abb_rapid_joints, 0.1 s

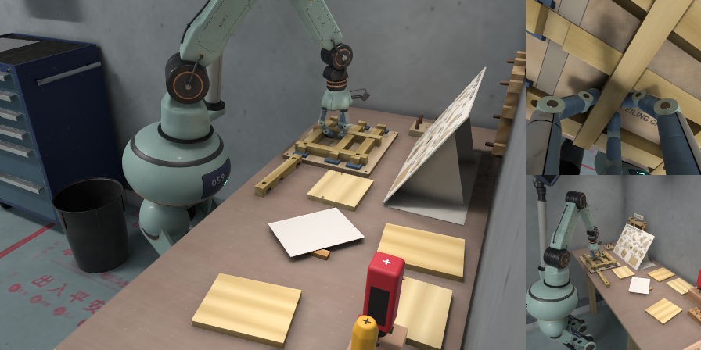R joints -41 24 117 -11 29 141, 317 297 38, 5 5 -100, 0 -100 -5, 26, tips 0 -27 146, 15 9 145, -16 10 144. Torso joints 260. Base. Camera 769 -968 620, -44 76 -48, 87 49 -2
MoveAbsJ [-41.2,23.7,117.1,-11.4,29.1,140.5], vmax, fine, tool0;
g_MoveTo 26.1;
Set_thumb [0.0,-26.8,146.5];
Set_index [15.1,9.4,144.5];
Set_middle [-15.7,9.8,144.4];
Set_torso [260.2];
Set_base [0.0,0.0,0.0];

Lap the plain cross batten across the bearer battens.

MoveAbsJ [-40.8,23.8,117.1,-10.1,29.1,139.0], vmax, fine, tool0;
Set_thumb [0.0,-27.3,146.5];
Set_index [16.1,10.5,144.5];
Set_middle [-16.7,10.4,144.9];
